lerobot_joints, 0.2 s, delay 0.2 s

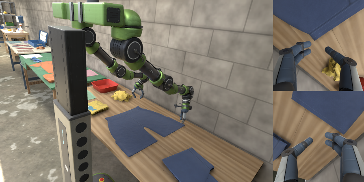R joints 0 48 26 -24 -106 -37, 648 -260 125, 0 0 -100, 79 61 0, 32, tips 0 -24 144, 12 25 146, -12 25 146. L joints -1 40 41 -26 -112 -41, 630 256 126, 0 0 -100, -78 63 1, 36, tips 0 26 144, 12 -27 146, -12 -27 146. Torso joints 765. Base. Camera -430 -879 850, 62 68 -39, 76 -65 7
{"right_j1.pos": -0.4, "right_j2.pos": 47.8, "right_j3.pos": 25.9, "right_j4.pos": -24.0, "right_j5.pos": -105.9, "right_j6.pos": -37.5, "right_grip.pos": 25, "right_thumb_x.pos": 0.0, "right_thumb_y.pos": -24.0, "right_thumb_z.pos": 144.3, "right_index_x.pos": 11.5, "right_index_y.pos": 25.2, "right_index_z.pos": 145.8, "right_middle_x.pos": -11.5, "right_middle_y.pos": 25.2, "right_middle_z.pos": 145.8, "left_j1.pos": -1.0, "left_j2.pos": 40.0, "left_j3.pos": 40.6, "left_j4.pos": -25.5, "left_j5.pos": -112.0, "left_j6.pos": -41.1, "left_grip.pos": 29, "left_thumb_x.pos": 0.0, "left_thumb_y.pos": 26.2, "left_thumb_z.pos": 144.4, "left_index_x.pos": 11.5, "left_index_y.pos": -27.4, "left_index_z.pos": 145.8, "left_middle_x.pos": -11.5, "left_middle_y.pos": -27.4, "left_middle_z.pos": 145.8, "t1.pos": 764.9, "forward.pos": 0.0, "left.pos": 0.0, "turn_left.pos": 0.0}

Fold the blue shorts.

{"right_j1.pos": -3.0, "right_j2.pos": 45.2, "right_j3.pos": 31.0, "right_j4.pos": -32.6, "right_j5.pos": -99.9, "right_j6.pos": -53.7, "right_grip.pos": 28, "right_thumb_x.pos": 0.0, "right_thumb_y.pos": -27.0, "right_thumb_z.pos": 145.3, "right_index_x.pos": 11.5, "right_index_y.pos": 26.2, "right_index_z.pos": 146.8, "right_middle_x.pos": -11.5, "right_middle_y.pos": 26.2, "right_middle_z.pos": 146.8, "left_j1.pos": -3.1, "left_j2.pos": 35.1, "left_j3.pos": 49.5, "left_j4.pos": -34.3, "left_j5.pos": -106.1, "left_j6.pos": -60.4, "left_grip.pos": 25, "left_thumb_x.pos": 0.0, "left_thumb_y.pos": 27.1, "left_thumb_z.pos": 145.8, "left_index_x.pos": 11.5, "left_index_y.pos": -26.3, "left_index_z.pos": 146.5, "left_middle_x.pos": -11.5, "left_middle_y.pos": -26.3, "left_middle_z.pos": 146.5, "t1.pos": 764.9, "forward.pos": 0.0, "left.pos": 0.0, "turn_left.pos": 0.0}
